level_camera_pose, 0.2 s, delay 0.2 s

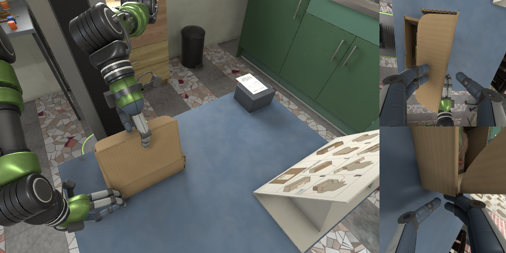R -176 594 217, 69 61 39, 51 -79 34, 4, tips 0 -11 145, 12 10 146, -12 10 146. L -111 416 325, 8 99 -11, 57 -14 -81, 52, tips 0 34 146, 12 -34 146, -12 -35 146. Base. Camera 640, 2 77 64, 100 -3 0
R456648304569561539551421534004t500500500i500500500m500500500 L472604331508599489557486419052t500500500i500500500m500500500 B500500500

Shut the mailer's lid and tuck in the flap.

R456648304569561539551421534005t500499500i500501500 L470608335505600493557491419023t500489497i500509499m500510499
